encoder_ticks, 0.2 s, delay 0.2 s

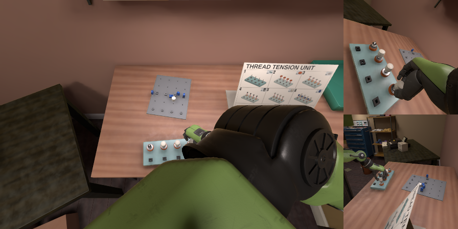R joints -51 33 127 -39 34, 219 -262 82, 0 0 -100, 100 -3 0, 28, tips 15 25 125, 24 68 125, 7 68 125, -10 40 64. Torso joints 849. Base. Head -40 62. Camera 100 -42 785, 36 -30 -88, -64 -77 0
1463,2418,3493,1606,2431,28,15,25,125,24,68,125,7,68,125,-10,40,64,849,0,0,2048,1593,2753

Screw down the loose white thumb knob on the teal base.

1435,2453,3483,1651,2441,28,15,25,125,24,68,126,7,68,126,-10,40,66,849,0,0,2048,1594,2753
